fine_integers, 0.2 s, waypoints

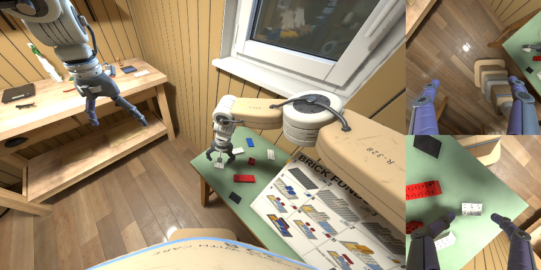R 439 -78 59, 0 0 -100, 25 97 0, 68, tips 0 -43 146, 0 42 147. L 400 254 344, 0 0 -100, 0 -100 0, 126, tips 0 75 146, 0 -74 147. Base. Head 0 48. Camera 98 1 623, 67 0 -75, 0 -100 0
43896,-7815,5931,3962,31141,-4,6792,0,-4283,14581,0,4169,14682,39979,25406,34351,31414,-5,-31,12610,0,7456,14601,0,-7406,14654,0,0,0,-16,8367

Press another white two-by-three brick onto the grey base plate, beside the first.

43866,-8102,4578,3958,31124,28,5819,0,-3783,14581,0,3669,14682,39963,25387,34363,31423,-8,-15,12610,0,7458,14600,0,-7409,14653,1,6,2,-44,8546
